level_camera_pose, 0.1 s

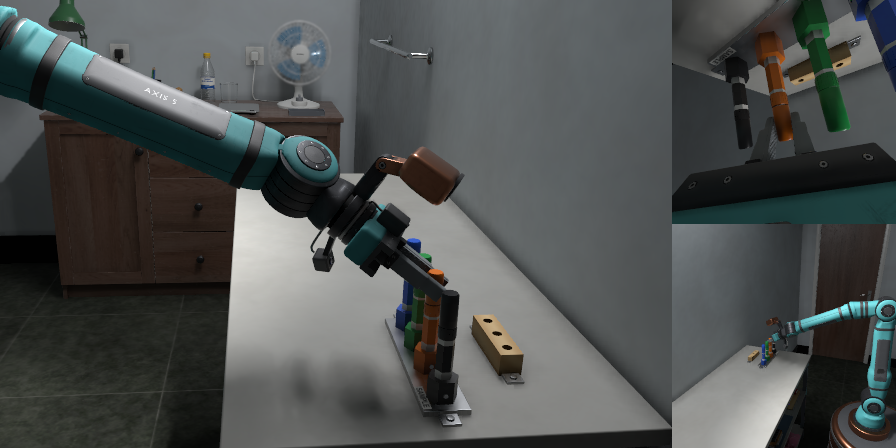R 138 350 806, 80 57 -21, 25 0 97, 21. Camera 478, 1 32 95, 100 -3 0
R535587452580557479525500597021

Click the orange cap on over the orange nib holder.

R535590452579558480525500597000
